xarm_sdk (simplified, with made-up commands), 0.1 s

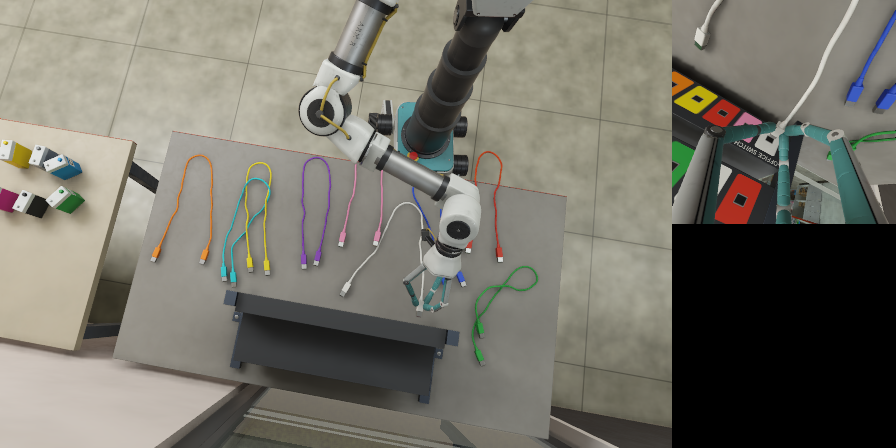R 682 -114 86, 58 -10 -81, 13 99 -3, 7, tips 0 -20 198, 5 2 198, -4 2 197. Base. Camera 713 -331 1218, -20 -1 -98, -3 100 0
arm.set_servo_cartesian([682.5, -114.1, 86.2, -177.8, 36.1, 173.9])
arm.set_gripper_position(35)
arm.move_thumb(0.0, -19.8, 197.6)
arm.move_index(5.1, 2.4, 197.7)
arm.move_middle(-4.1, 2.0, 197.0)
base.move(0.0, 0.0, 0.0)

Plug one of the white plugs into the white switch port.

arm.set_servo_cartesian([695.4, -115.8, 87.8, -177.8, 36.1, 173.8])
arm.set_gripper_position(34)
arm.move_thumb(0.0, 0.6, 190.5)
arm.move_index(-6.7, -11.3, 190.7)
arm.move_middle(5.9, -14.5, 189.7)
base.move(0.0, 0.2, 0.0)
